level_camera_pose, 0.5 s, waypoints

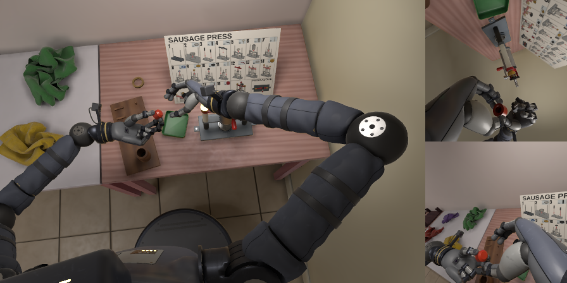R -119 787 326, -80 54 -27, -23 15 96, 44, tips 15 17 124, 24 76 125, 6 76 125, -10 40 66, -21 39 60. L -171 821 305, 80 -53 28, -58 -80 16, 18, tips 15 -29 124, 24 -62 125, 6 -61 125, -10 -43 56, -22 -42 51. Base. Camera 1869, 0 96 27, 100 0 0
R470697331420554473477515596044t500500500i500500500m500500500r500500500l500500500 L457705326580447528442420516018t500500500i500500500m500500500r500500500l500500500 B500500500

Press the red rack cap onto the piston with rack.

R461703328422558475483518597043t500501499 L457705326580447528442420516002t501487496i499507498m500507497l501501501
